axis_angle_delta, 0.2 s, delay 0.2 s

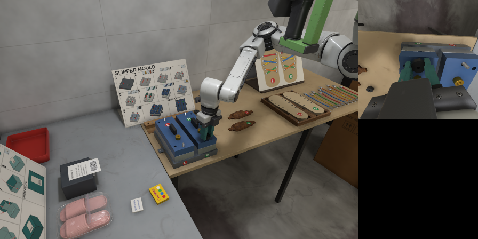R 601 351 87, 0 0 -100, -28 96 0, 29. Base. Camera -56 762 717, 75 -32 -58, -39 -92 1

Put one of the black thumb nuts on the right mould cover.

position: 0.0 -0.1 -0.1; rotation: 0.00 0.00 -1.00 55.0; gripper: 2.0
base: 0.0 0.0 0.0
